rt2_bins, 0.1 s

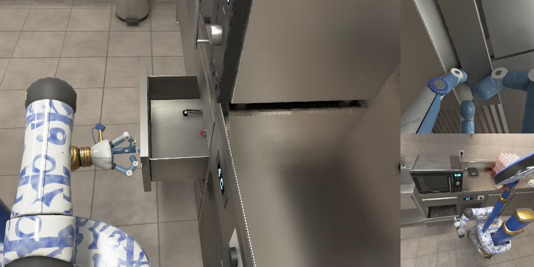R 201 450 144, 97 17 -14, 22 -74 64, 11, tips 0 -3 148, 17 10 109, -16 9 109. Camera 249 -153 965, 13 62 -77, 99 -12 8

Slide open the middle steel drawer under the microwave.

0 109 128 127 128 128 128 218 128 128 128 128 128 128 128 128 128
